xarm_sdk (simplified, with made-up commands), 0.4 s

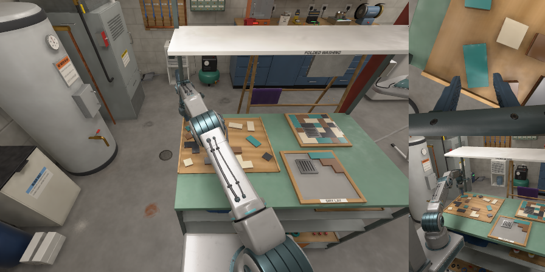R 742 245 57, 4 -6 -100, -83 -56 0, 48. Base. Camera 4 152 717, 69 1 -72, 2 -100 0
arm.set_servo_cartesian([741.7, 245.3, 56.9, -179.9, -4.0, -55.7])
arm.set_gripper_position(372)
base.move(0.0, 0.0, 0.0)

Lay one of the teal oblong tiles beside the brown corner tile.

arm.set_servo_cartesian([741.0, 245.7, 41.0, -179.8, -2.1, -55.7])
base.move(0.2, 0.0, 0.0)
